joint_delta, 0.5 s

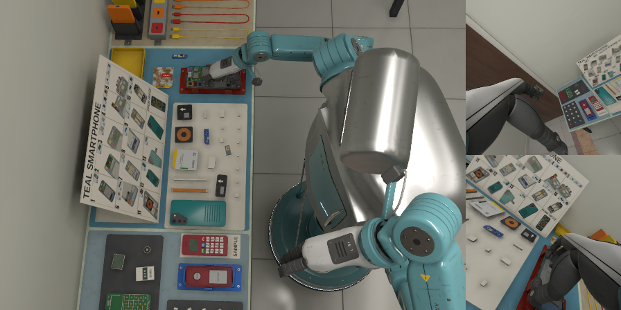R joints -29 22 33 129 36 -65 11, 302 -427 883, 7 10 -99, 95 -30 3, 30, tips 16 17 110, 16 80 112, 6 44 74. L joints 166 42 -82 97 121 -115 64, 256 198 1483, 0 0 -100, -100 0 0, 96, tips 15 12 123, 21 -106 124, 4 -106 125. Torso joints 364. Base. Camera 387 268 2296, -4 -32 -95, -97 24 -4

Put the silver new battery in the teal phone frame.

R693456290504275364604513t499491509i500506507m500500500
